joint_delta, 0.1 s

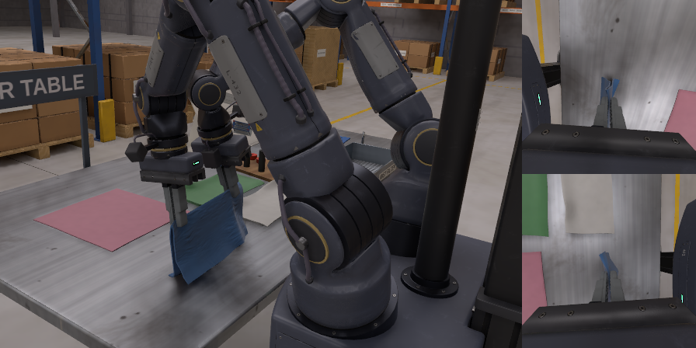R joints -27 44 8 96 -30 72 -41, 400 -41 116, -14 -25 -96, -99 -5 15, 4. L joints -13 29 2 108 -21 59 -57, 392 133 115, -16 0 -99, 99 5 -16, 4. Torso joints 540. Base. Camera -159 743 491, 50 -80 -33, -84 -54 5

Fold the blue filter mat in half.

R478459501549490478536498 L481448501554485472528496 B500500500
